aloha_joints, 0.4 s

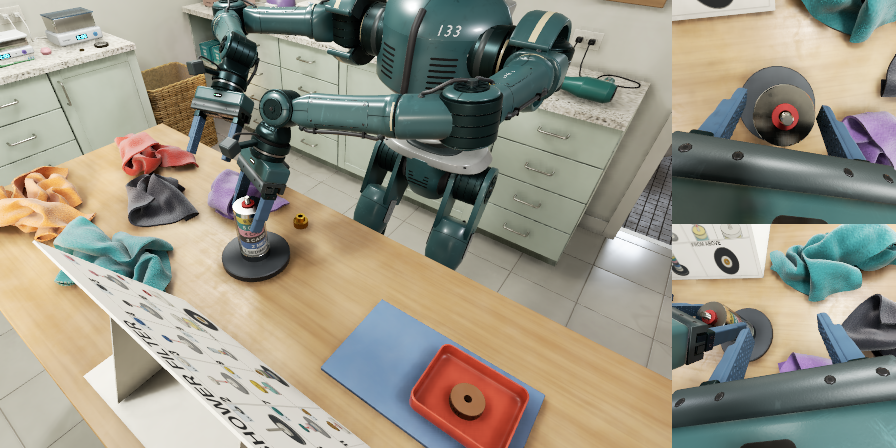R joints 86 67 -85 123 -122 59 -130, 514 -225 193, 67 20 -71, 27 -96 -2, 73. L joints 92 2 -98 76 -108 69 -121, 546 -92 124, 40 -14 -90, -34 -94 0, 80. Torso joints 413. Base. Camera 918 413 610, -60 -47 -65, -62 78 1
[1.605, 0.033, -1.702, 1.329, -1.888, 1.207, -2.103, 0.73, 1.506, 1.164, -1.484, 2.150, -2.130, 1.032, -2.275, 0.66, 0.413, 0.000, 0.000, 0.000]

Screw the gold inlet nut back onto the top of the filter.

[1.716, 0.157, -1.625, 1.528, -1.776, 1.343, -2.039, 0.73, 1.509, 1.126, -1.488, 2.156, -2.112, 1.094, -2.235, 0.55, 0.413, 0.000, 0.000, 0.000]
